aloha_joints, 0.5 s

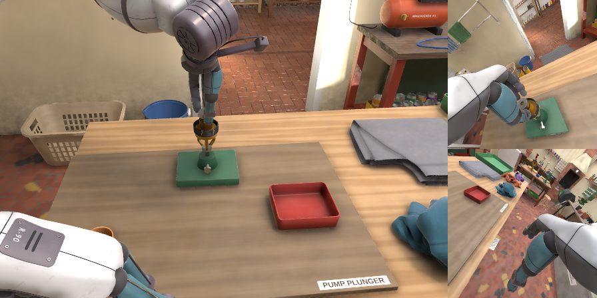R joints 114 55 -55 125 -116 98 -120, 683 -202 217, 0 0 -100, 100 0 0, 119, tips 21 -14 152, 30 130 154, 6 130 155. L joints 160 32 -128 87 99 -106 145, 793 299 188, -1 1 -100, 24 -97 -1, 37, tips 22 -29 153, 33 -86 154, 9 -87 154. Torso joints 285. Camera 812 -402 581, 3 81 -58, 100 -3 0
[2.787, 0.561, -2.239, 1.525, 1.730, -1.854, 2.526, 0.31, 0.022, -0.029, 0.153, 0.033, -0.086, 0.154, 0.009, -0.087, 0.154, 1.990, 0.954, -0.960, 2.174, -2.021, 1.712, -2.102, 1.00, 0.021, -0.014, 0.152, 0.030, 0.130, 0.154, 0.006, 0.130, 0.155, 0.285]

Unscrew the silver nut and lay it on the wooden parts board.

[2.675, 0.899, -1.938, 1.867, 1.209, -1.538, 1.628, 0.31, 0.022, -0.029, 0.153, 0.033, -0.086, 0.154, 0.009, -0.087, 0.154, 1.991, 0.954, -0.961, 2.174, -2.022, 1.713, -2.102, 1.00, 0.021, -0.014, 0.152, 0.030, 0.130, 0.154, 0.006, 0.130, 0.155, 0.285]
